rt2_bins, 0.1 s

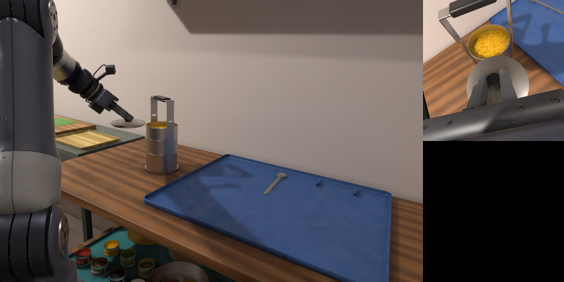R 522 257 204, 70 -32 -64, -41 -91 1, 22. Base. Camera -133 -445 401, 83 49 -28, 52 -85 5

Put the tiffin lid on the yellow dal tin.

0 132 126 128 129 128 128 254 128 128 128
